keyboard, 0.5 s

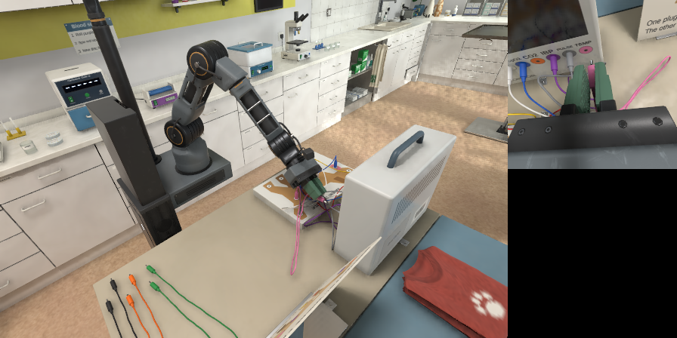R 148 522 583, 50 53 -69, -80 0 -59, 10. Base. Camera 699, -5 58 81, 100 8 0

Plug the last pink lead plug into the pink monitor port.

> d31 f54 s21 q2 x10
